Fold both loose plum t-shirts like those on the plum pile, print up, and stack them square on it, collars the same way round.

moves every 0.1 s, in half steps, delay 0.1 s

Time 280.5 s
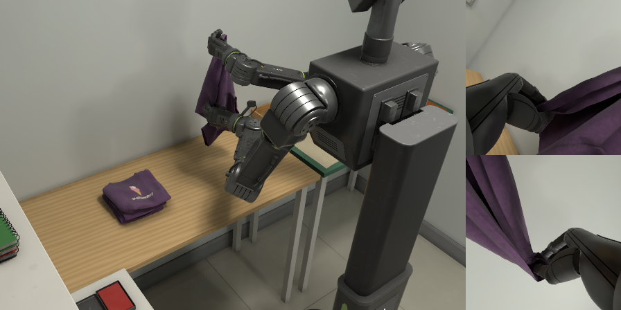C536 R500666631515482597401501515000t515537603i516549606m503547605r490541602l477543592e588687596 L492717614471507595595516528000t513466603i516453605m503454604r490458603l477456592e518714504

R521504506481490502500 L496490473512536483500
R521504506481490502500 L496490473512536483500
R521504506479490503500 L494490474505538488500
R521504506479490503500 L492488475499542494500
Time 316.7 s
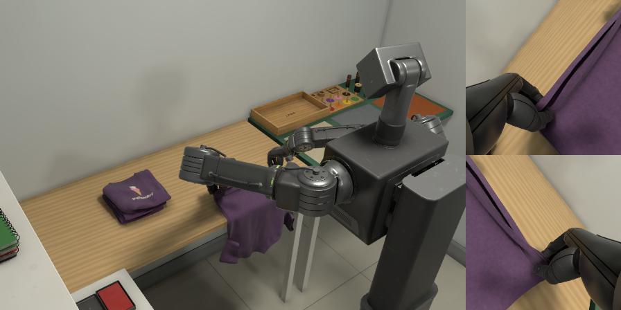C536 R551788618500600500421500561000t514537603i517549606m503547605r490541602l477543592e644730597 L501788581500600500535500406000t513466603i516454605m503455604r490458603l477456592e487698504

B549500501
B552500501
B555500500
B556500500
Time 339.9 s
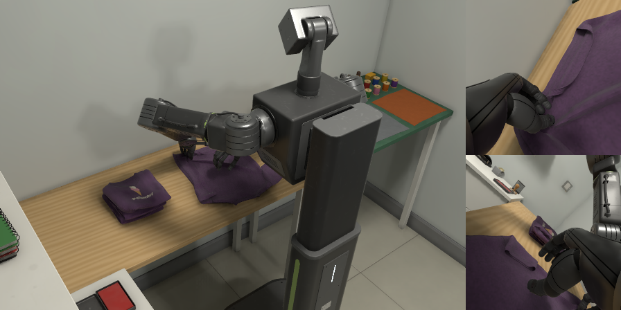C536 R505781608463590477423456453039t512514604i518565605m503565605r490566602l477567592e603725655 L472795643500600504506504400009t512471605i518450605m503449605r490448603l477447592e452702566

L490500485500494500500
L490500485e491510482
L490500485500494500500
L491498486
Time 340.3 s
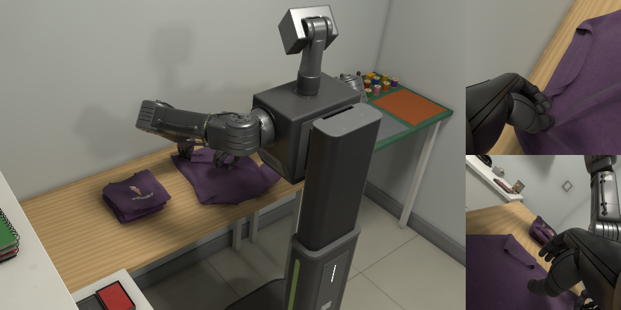C536 R505781608463590477423456453039t512514604i518565605m503565605r490566602l477567592e603725655 L470795641500600504508504400009t512471605i518450605m503449605r490448603l477447592e451702564

L491498486500494500500
L491498486
L491500486500494500500
L491500486
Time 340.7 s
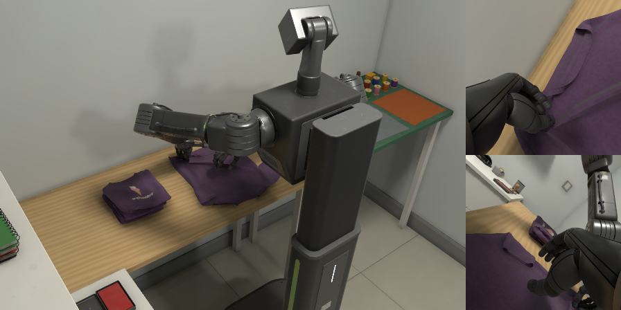C536 R505781608463590477423456453039t512514604i518565605m503565605r490566602l477567592e603725655 L468795639500600504511504401009t512471605i518450605m503449605r490448603l477447592e450703562

L491500486500494500500
L490498485500494500500
L490498485500494500500
L492498488
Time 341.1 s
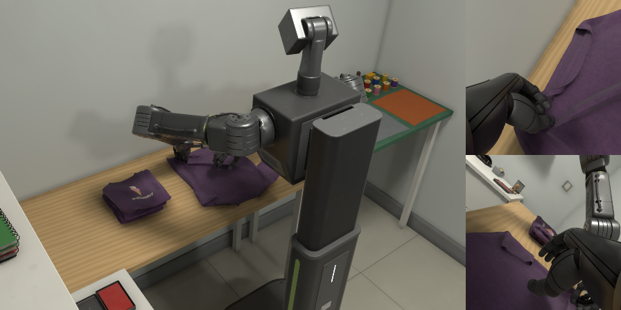C536 R505781608463590477423456453039t512514604i518565605m503565605r490566602l477567592e603725655 L466795637500600504514504401009t512471605i518450605m503449605r490448603l477447592e449704559

hold
hold
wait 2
L499500503
L498500505
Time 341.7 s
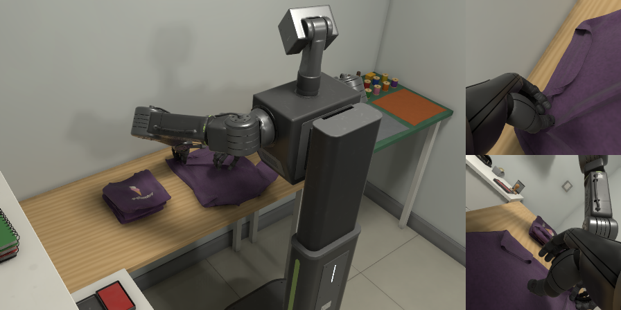C536 R505781608463590477423456453039t512514604i518565605m503565605r490566602l477567592e603725655 L466795636500600503515503401009t512471605i518450605m503449605r490448603l477447592e448704558

L498500510
L497500512
L497500512501498502500
L497500512
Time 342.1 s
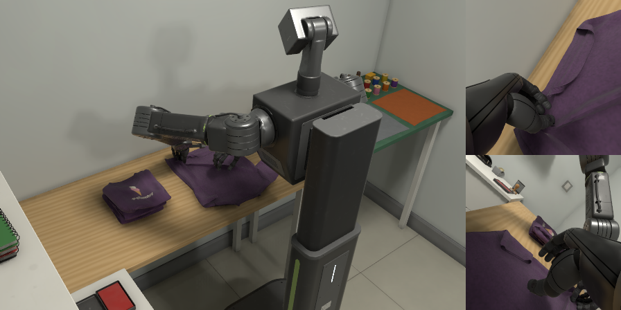C536 R505781608463590477423456453039t512514604i518565605m503565605r490566602l477567592e603725655 L465795638500600503515503401009t512472605i518450605m503449605r490448603l477447592e448704559

hold
Lt500501500
L500498500
hold
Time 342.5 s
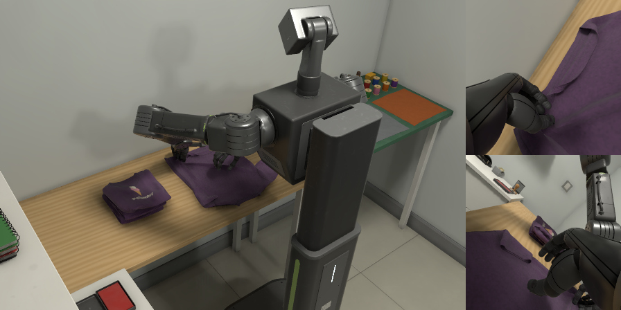C536 R505781608463590477423456453039t512514604i518565605m503565605r490566602l477567592e603725655 L465795639499600504516504401009t512472605i518450605m503449605r490448603l477447592e449704560

hold
L502480499500498500500
L503464501500496500500
L505460502500492500500
L512466503503490501500
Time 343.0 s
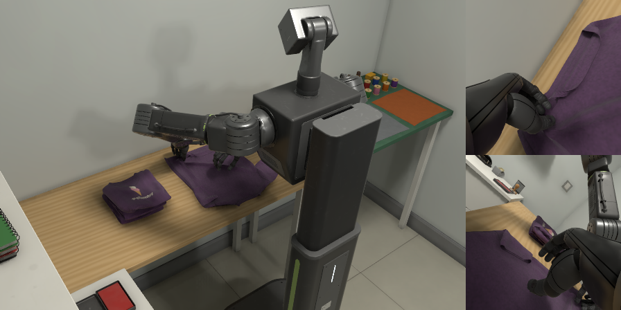C536 R505781608463590477423456453039t512514604i518565605m503565605r490566602l477567592e603725655 L465792640499600504517504402010t512472605i518450605m503449605r490448603l477447592e449703560

L526478507505486502500e503502505
L542488513510482502500t500499500r500501500e509520509
L560494518512480503500
L572496520513478505500
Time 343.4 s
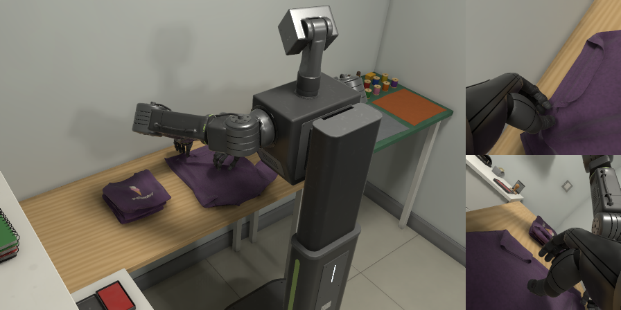C536 R505781608463590477423456453039t512514604i518565605m503565605r490566602l477567592e603725655 L469789641498600506525507403010t512472605i518450605m503449605r490449603l477447592e449702560

L580496523513480505500
L583496524513480505500
L576500523512478503500e538536542
L563504520510478502500e540534541
